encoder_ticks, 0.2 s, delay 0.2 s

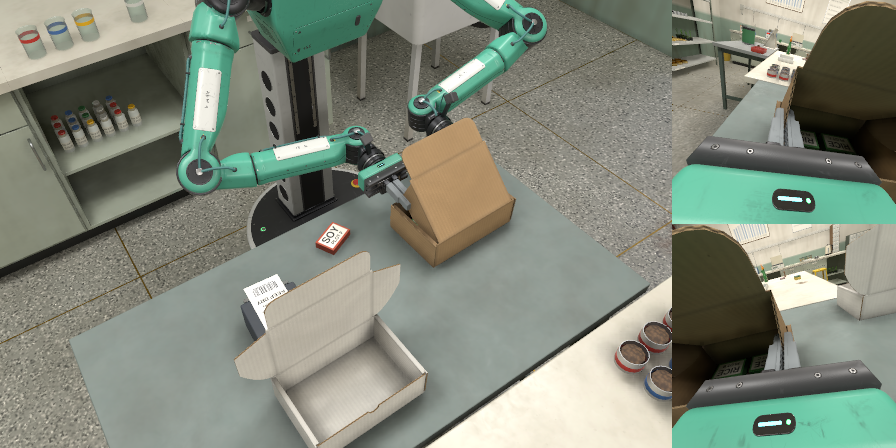R joints 39 35 -78 114 -40 -76 92, 603 -109 110, 99 -1 -10, -1 -100 -5, 3. L joints 55 33 -98 114 -33 -88 104, 598 103 110, 99 4 -10, 4 -100 4, 3. Torso joints 677. Base. Camera 1301 -702 1048, -58 34 -74, 54 84 -5
2486,2444,1161,3349,1596,1189,3100,3,2679,2429,929,3347,1675,1047,3229,3,677,0,0,2048

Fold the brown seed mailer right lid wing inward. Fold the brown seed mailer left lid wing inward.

2485,2442,1164,3345,1598,1180,3101,4,2679,2428,928,3349,1675,1048,3225,4,677,0,0,2048
